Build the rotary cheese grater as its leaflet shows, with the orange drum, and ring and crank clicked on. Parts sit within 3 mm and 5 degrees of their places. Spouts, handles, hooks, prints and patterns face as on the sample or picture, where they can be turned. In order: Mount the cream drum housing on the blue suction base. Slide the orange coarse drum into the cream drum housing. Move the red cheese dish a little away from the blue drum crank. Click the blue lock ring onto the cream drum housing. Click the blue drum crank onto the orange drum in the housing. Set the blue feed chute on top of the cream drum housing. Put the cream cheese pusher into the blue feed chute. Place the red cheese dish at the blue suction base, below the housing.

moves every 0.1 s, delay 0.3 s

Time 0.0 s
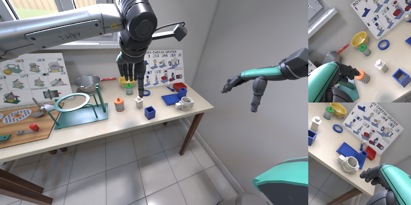C538 R584549328500600500466500594096t515488623i521606624m504606625r487607622l472604602e622499227 L493542334500600501533501406096t515512623i521394624m504394625r487393622l472396602e426514271

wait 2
Li501500500r500511501l500502501
Li502500500m501500500r500542494l502524507
Li502500500m502500500r502563467l506554496
Lr503550448l507560468
Ll505538455
Ll501511465
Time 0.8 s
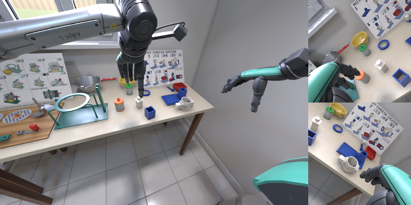C538 R584549328500600500466500594096t515488623i521606624m504606625r487607622l472604602e622499226 L493542334500600501533500406096t515512623i523395624m505394625r487424620l473412608e426514271

Ll500500486
Lr500499495l500499494
hold
Ri501500500r500489501l500498501
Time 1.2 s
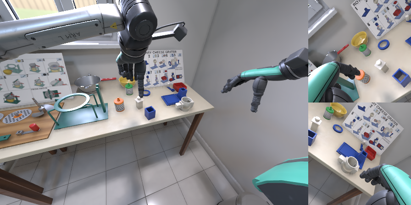C538 R584549328500600500466500594096t515488623i521606624m504606625r487607622l472604602e622499226 L493542334500600501533500406096t515512623i523394624m506394625r490461571l478462564e426514271

Ri502500500m501500500r500458494l502476507
Ri502500500m502500500r502437467l506446496
Rm502500500r503450448l507440468
Rl505462455
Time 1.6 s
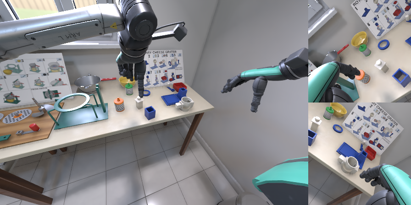C538 R584549328500600500466500594096t515488623i522605624m504606625r487599622l472602603e622499226 L493542334500600501533500406096t515512623i523394624m506394625r490460566l478461560e426514271

Rl501489465
Rl500500486
Rr500501495l500501494
B502497500
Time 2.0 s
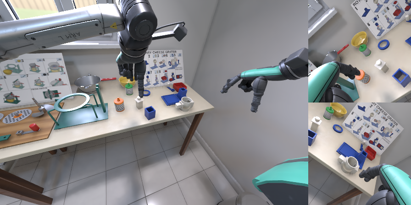C538 R584549328500600500466500594096t515488623i523606624m506606625r490539572l479537570e622499226 L493542334500600501533500406096t515512623i523394624m506394625r490460566l478461560e426514271

B507491500
B514481501
B521471502
B527463502
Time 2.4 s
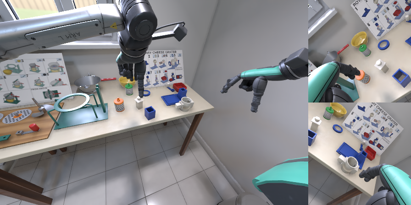C538 R584548328500600500466500594096t515488623i523606624m506606625r490540567l478539560e622500227 L493542334500600501533501406096t515512623i523394624m506394625r490460566l478461560e426514272

B532456502
B535451502
B538447502
B539446502
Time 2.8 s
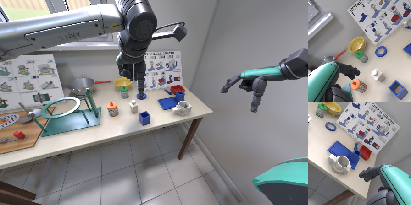C538 R584549328500600500466500594096t515488623i523606624m506606625r490540566l478539560e620499224 L493542334500600501533501406096t515512623i523394624m506394625r490460566l478461560e425514269

B540445502
B539447502
B536450502
R499499499 B532456502
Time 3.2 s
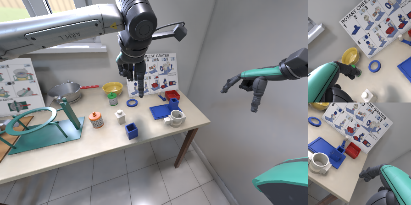C538 R584549328500600500466500594096t515488623i523606624m506606625r490540566l478539560e619499223 L493542334500600501533501406096t515512623i523394624m506394625r490460566l478461560e424514269

B527462502
B522470502
B515479501
B508489500
